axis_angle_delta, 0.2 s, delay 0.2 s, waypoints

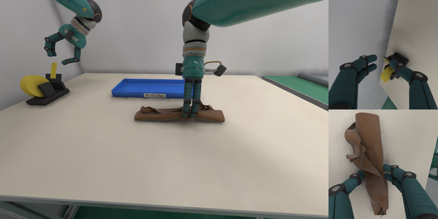R 459 89 35, -31 -11 -94, -89 -32 33, 41, tips 0 -50 145, 12 7 147, -12 9 148. L 453 667 143, -50 56 -66, 36 -56 -75, 28, tips 0 23 145, 12 -22 146, -12 -22 147. Base. Head 26 34. Camera 186 38 224, 74 36 -56, 43 -90 0

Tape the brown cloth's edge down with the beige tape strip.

right position: 0.0 0.1 0.1; rotation: 0.18 -0.84 0.51 0.4; gripper: 2.6; thumb: 0.0 2.8 -0.3; index: 0.0 -1.9 -1.0; middle: 0.0 -2.0 -1.0
left position: -1.1 1.2 -1.6; rotation: 0.00 -0.01 -1.00 1.1; gripper: 2.8; thumb: 0.0 0.0 0.0; index: 0.0 0.0 0.0; middle: 0.0 0.0 0.0
base: 0.0 0.0 0.0
